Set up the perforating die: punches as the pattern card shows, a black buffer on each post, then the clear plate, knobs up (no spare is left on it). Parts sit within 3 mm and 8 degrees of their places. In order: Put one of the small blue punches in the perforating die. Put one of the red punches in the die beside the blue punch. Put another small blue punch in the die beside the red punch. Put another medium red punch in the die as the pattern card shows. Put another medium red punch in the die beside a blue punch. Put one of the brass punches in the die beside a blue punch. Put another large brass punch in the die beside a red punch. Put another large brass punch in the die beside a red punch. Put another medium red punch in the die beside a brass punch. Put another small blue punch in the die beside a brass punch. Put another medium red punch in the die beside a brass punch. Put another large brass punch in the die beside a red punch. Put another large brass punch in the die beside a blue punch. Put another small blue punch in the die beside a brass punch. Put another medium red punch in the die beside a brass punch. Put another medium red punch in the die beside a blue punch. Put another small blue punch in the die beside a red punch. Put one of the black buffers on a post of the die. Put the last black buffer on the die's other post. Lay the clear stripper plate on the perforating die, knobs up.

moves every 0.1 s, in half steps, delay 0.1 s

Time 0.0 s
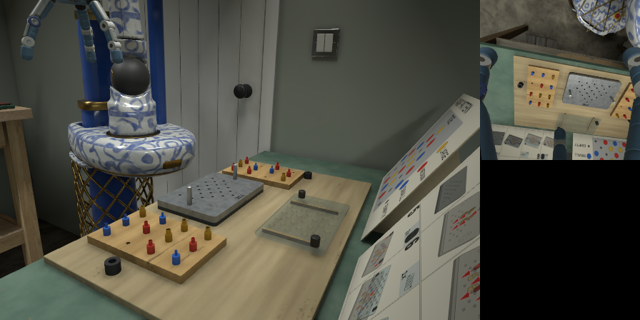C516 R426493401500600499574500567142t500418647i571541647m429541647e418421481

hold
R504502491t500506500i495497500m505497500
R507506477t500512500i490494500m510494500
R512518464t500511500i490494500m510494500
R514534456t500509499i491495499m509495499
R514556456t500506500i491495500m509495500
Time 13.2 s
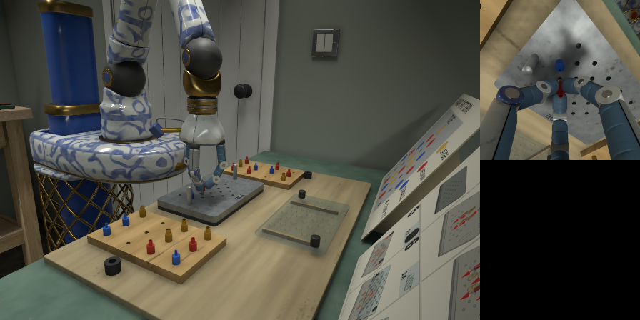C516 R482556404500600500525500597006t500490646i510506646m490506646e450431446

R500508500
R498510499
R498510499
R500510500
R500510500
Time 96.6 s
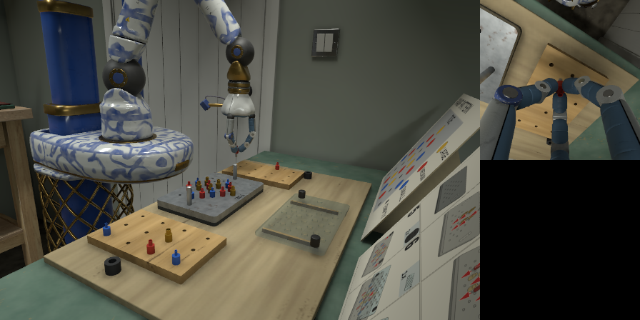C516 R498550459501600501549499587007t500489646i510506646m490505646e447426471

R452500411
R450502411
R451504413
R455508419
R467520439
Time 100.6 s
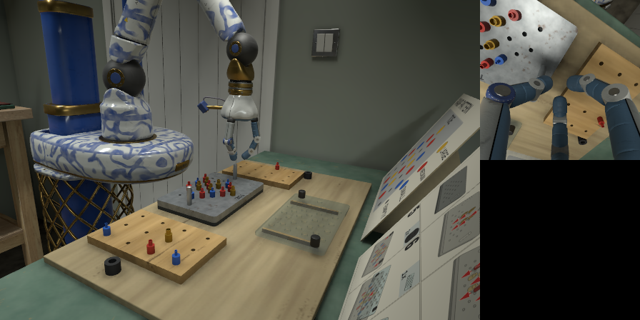C516 R503549443499600500549501587020t500482647i515509647m484509647e452428467

R588502566
R585512563
R578522558
R553532539
R528536520
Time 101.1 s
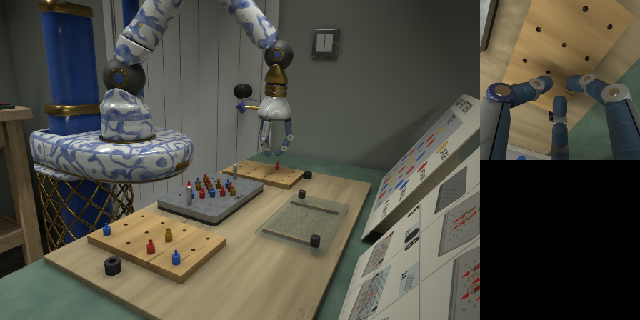C516 R526551461499600500549501587020t500482647i515509647m484509647e466435473

R510522506
hold
R498500499
hold
R501502498
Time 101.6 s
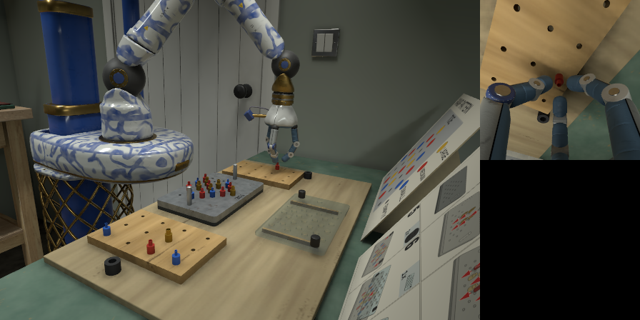C516 R529556464500600500549500587020t500482647i515509647m484509647e471438474

R501510498
R498518499t500503500i497499500m503498500
R498522499t500505500i495498500m505497500
R500520500t500505500i495497500
R500512500t500505500i495497500m505497500
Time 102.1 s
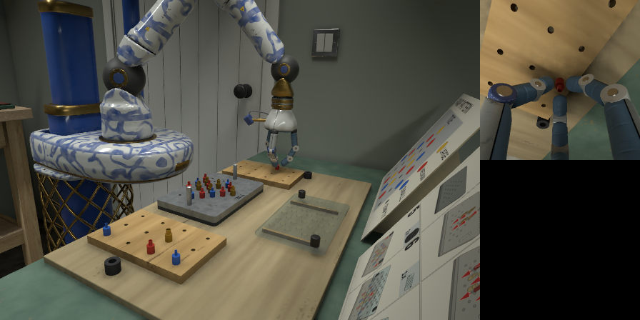C516 R529560464500600500549500587016t500484647i514508647m486508647e473440474

Rt500505500i495497500m505497500
Rt500501500i498499499m502499499
R500496500t500504498i493496496m507496496
R500480500t500508495i488493492m512493492
R499456497t500511494i486492491m514492491e477480508
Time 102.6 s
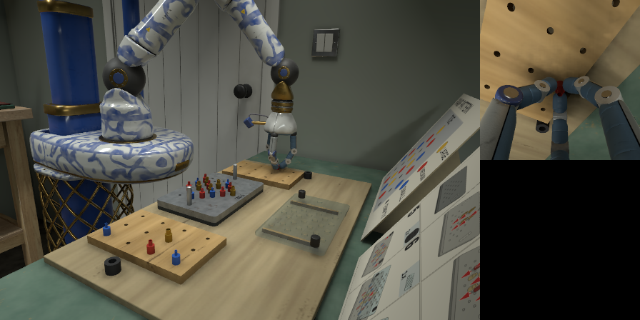C516 R529561464500600500549500587009t500487647i510506647m489506647e473440473

R486434486
R471426471
R452446448
R435470431
R428488423
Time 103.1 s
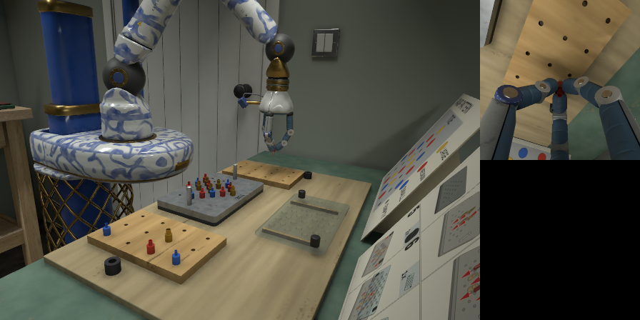C516 R523546457501600500549499587007t500488646i510506646m490505646e462432472

R426496422
R425500420
R427502420
R428514423
R435528432
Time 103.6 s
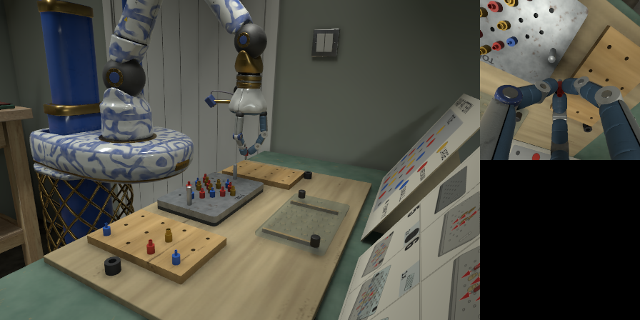C516 R504545436501600500549499587007t500488646i510506646m490505646e451427464

R458542455
R480548479
R494536493e528514494
R498520499
hold
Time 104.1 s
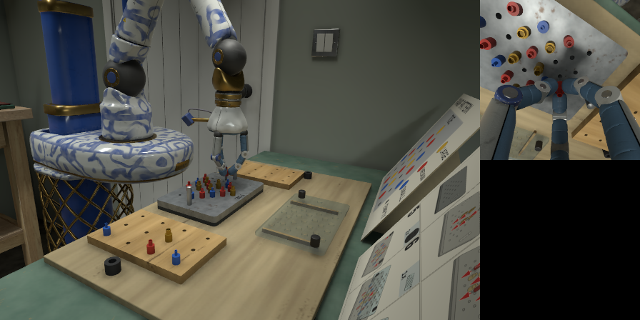C516 R494555425500600500549500587007t500488646i510506646m490505646e454429458

hold
R500500500
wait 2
R500502500
R500506500
R500510500
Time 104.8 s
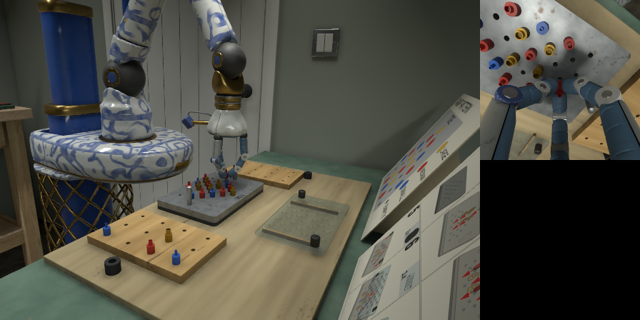C516 R494556425500600500549500587007t500488646i510506646m490505646e455430459

R500512500
R500510500
R500510500t500507496i490494494m510495494
Rt500503499i497498498m504498498
Rt500499500i501500500m499500500
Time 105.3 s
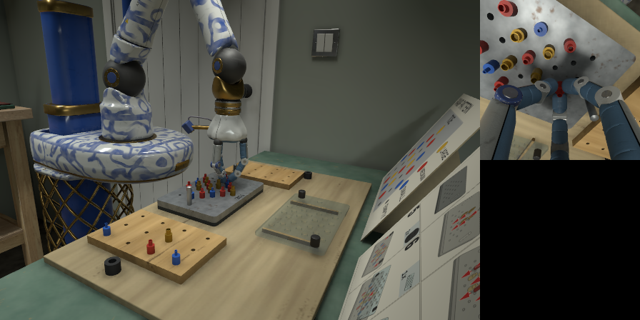C516 R494559425500600500549500587007t500488646i510506646m490505646e457431458

Rt500499500i501501500m499501500
Rt500498500i501501500m498501500
Rt500498500i502501500
Rm498501500
hold
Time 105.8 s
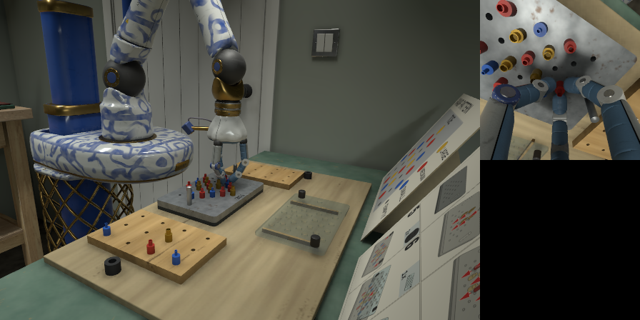C516 R494559425500600500549500587012t500486647i512507647m488507647e457431457

hold
hold
R500480500
R498462495t500498500i502501500m498501500
R478456474t500497500i503502500
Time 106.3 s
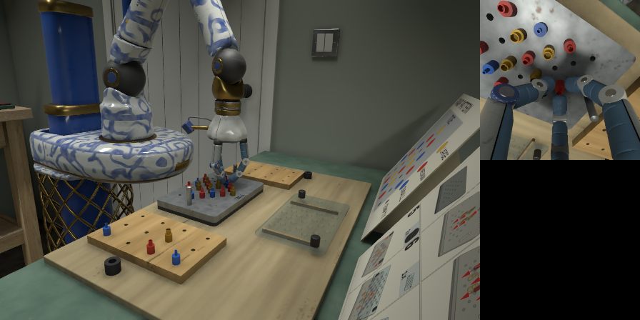C516 R494558425500600500549500587015t500485647i513508647m486508647e456430458

R458460448m498501500
R445474432m499501500
R440488426
R437498422
R436500420
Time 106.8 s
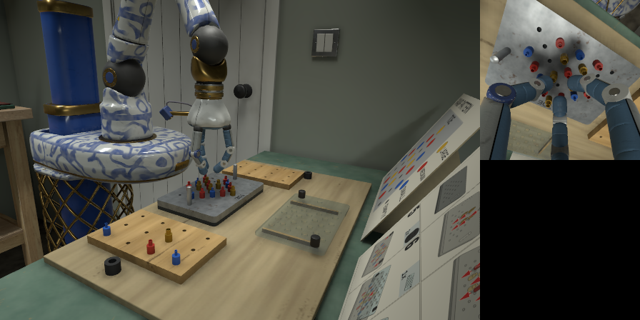C516 R483549412500600500549500587020t500482647i516509647m484509647e447427455

R437500421
R437500422
R437500422e498512462
R435500422e500516459
R437500422e497518455
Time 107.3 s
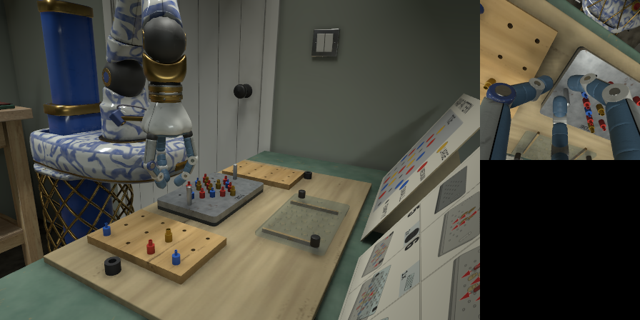C516 R465549390500600500549500587020t500482647i516509647m484509647e446430444

R437504422
R441512426
R448522436
R463530457500500500500
R481532477
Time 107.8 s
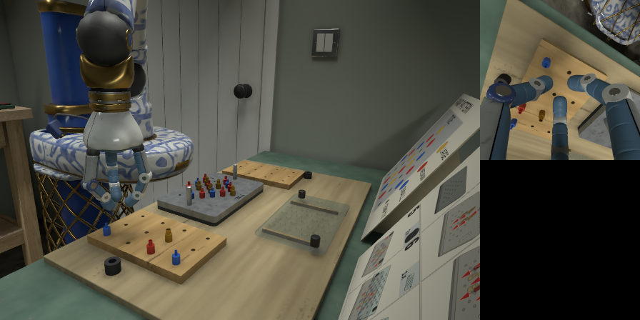C516 R449552369500600500549500587020t500482647i516509647m484509647e444436430

R495520491
R498506499
hold
hold
R500510500
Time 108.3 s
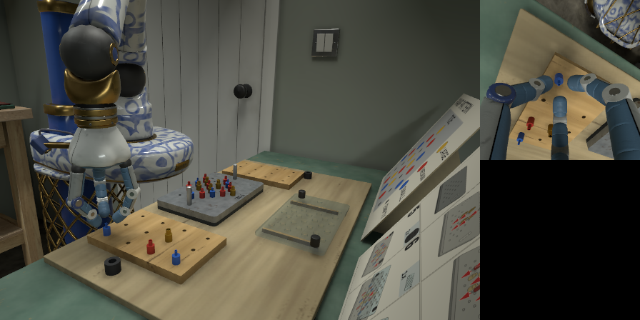C516 R447556366500600500549500587020t500482647i516509647m484509647e444439426

R500520500t500503500i497498500m503498500
R500522500t500505500i495497500m505497500
R500520500t500505500
R500512500t500505500i495497500m505497500
Rt500505500i495497500m505497500
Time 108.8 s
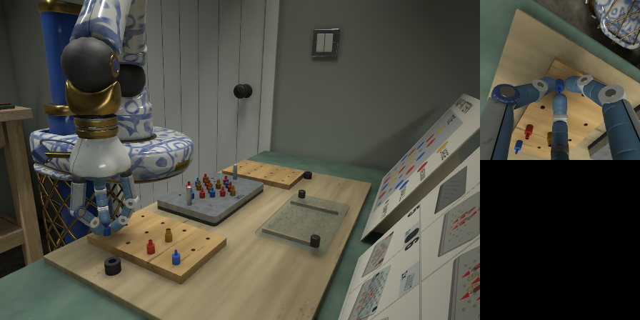C516 R446561366500600500549500587012t500486647i512507647m488507647e445441424

Rt500501499i498499499m502499499
R500496500t500505497i493496495m507496495
R500480500t500509495i488493492m512493492
R503462503t500511494i486492491m514492491
R518452525
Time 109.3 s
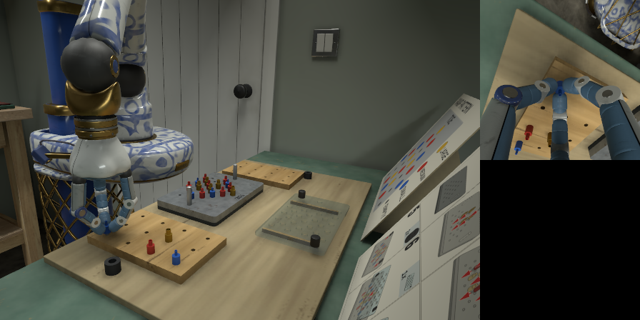C516 R446559366500600500549500587007t500488646i510506646m490505646e444440424

R536450549
R550466568e509468564
R556486579e513474559
R561496583
R560498585
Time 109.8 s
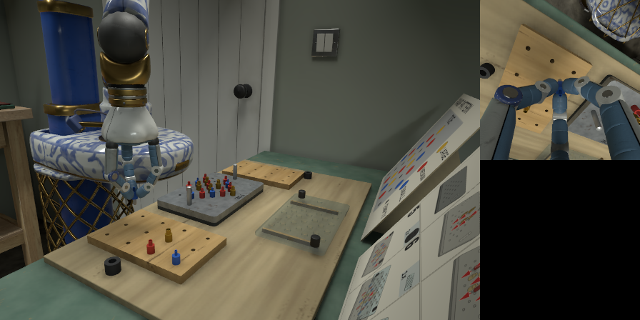C516 R456550380500600500549500587007t500489646i510506646m490505646e445432439

R560500585
R560500585
R559500582500500500500
R560498585
R559498582
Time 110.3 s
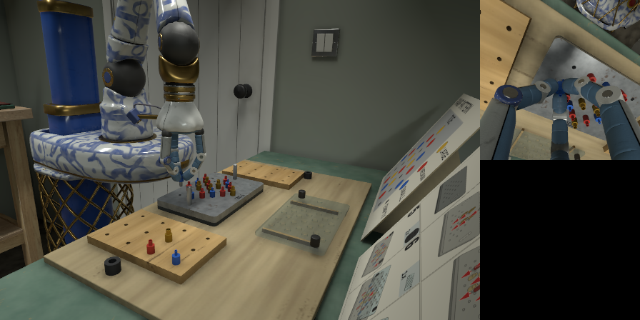C516 R473550403500600499549501587007t500489646i510506646m490505646e445427452

R559500582
R559504582
R555508576
R541520558
R526530537
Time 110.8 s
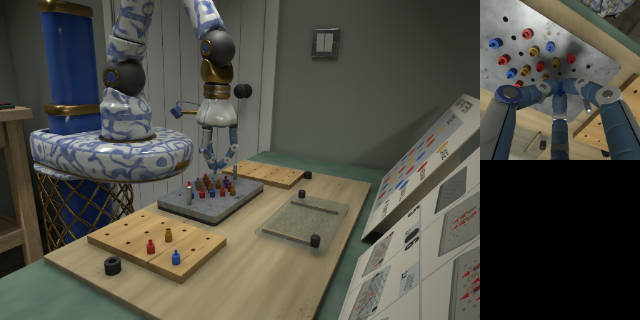C516 R489550426500600499549501587007t500489646i510506646m490505646e448427460

R512526518
R502514505
hold
hold
R501500498
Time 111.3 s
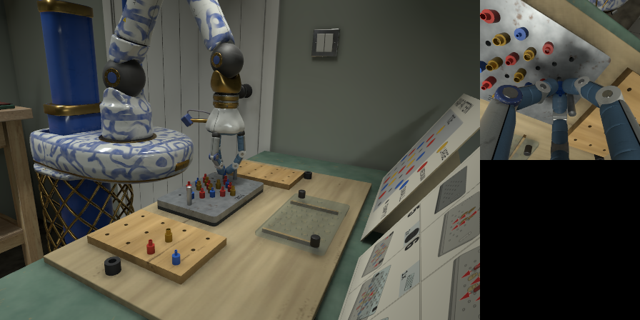C516 R492556431500600500549500587007t500489646i510506646m490505646e452428460

hold
hold
R500502500
R500506500e509504504
R500510500
R500510500
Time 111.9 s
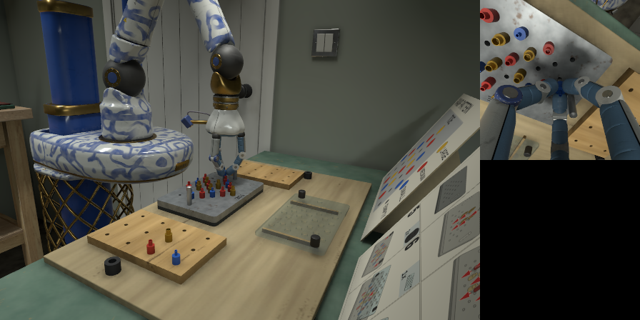C516 R492557431500600500549500587007t500489646i510506646m490505646e453429460

R498510499
R498512499
R500512500t500508496i488492493m513494493
Rt500504498i495496497m506497497
R500502500t500499500i500501500m499500500
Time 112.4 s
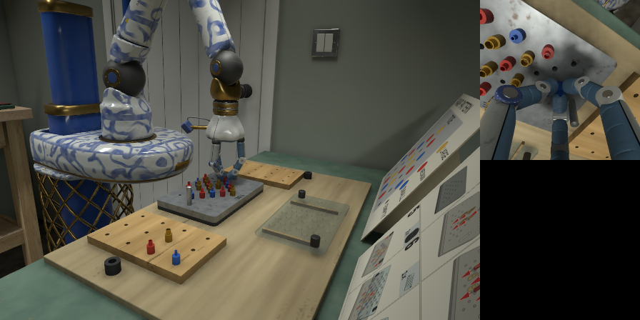C516 R492560431500600500549500587007t500489646i510506646m490506646e456430459

Ri501501500
Rt500499500i501501500m498501500
Rt500498500i502501500
hold
Rm499501500
Rm499501500
Rt500499500m499501500
Ri501500500m499501500
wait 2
R500480500
